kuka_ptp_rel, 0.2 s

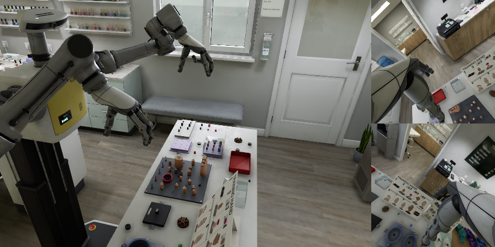R joints 70 75 -25 117 -100 102 -128, 514 -259 573, 0 0 -100, 100 0 0, 104, tips 9 -10 133, 25 112 135, 7 113 135, -11 113 131. L joints 83 64 -42 122 77 -103 71, 600 198 616, 0 0 -100, -100 0 0, 104, tips 9 10 133, 26 -112 135, 7 -113 135, -11 -42 75. Torso joints 886. Base. Camera 811 -812 951, -20 85 -49, 97 24 1

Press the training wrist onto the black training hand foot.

R: PTP_REL {A1 0.13, A2 -0.01, A3 0.01, A4 -0.05, A5 0.06, A6 0.09, A7 -0.01}
L: PTP_REL {A1 0.52, A2 0.74, A3 -1.01, A4 0.25, A5 0.37, A6 0.93, A7 0.23}
L: GRIP(101.6)
L: SET_thumb({thumb_x 1.0, thumb_y -4.8, thumb_z 0.9})
L: SET_index({index_x -0.1, index_y 4.1, index_z 1.0})
L: SET_middle({middle_x 0.0, middle_y 3.0, middle_z 0.0})
L: SET_ring({ring_x -0.7, ring_y -1.5, ring_z -1.7})
SET_torso({t1 -0.8})
